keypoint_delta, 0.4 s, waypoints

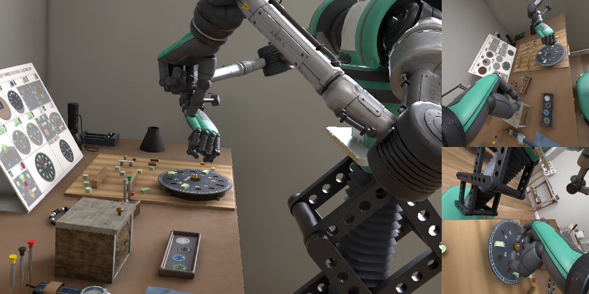R -22 356 1176, -15 97 -19, 69 -3 -73, 11, tips 18 29 106, 18 65 108, 7 44 73, -10 41 64, -22 39 56. L -37 145 777, 1 100 0, 59 0 -81, 0, tips 14 -41 123, 18 -51 126, 6 -44 68, -10 -42 60, -21 -40 54. Base. Camera 1206, 2 26 97, 100 -10 0

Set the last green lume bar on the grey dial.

R459489452527504552479504527t500500500i500500500m500500501r500500503l501500503 L500500500t501497499i500502500m500500499r500500500l500500500 B500500500
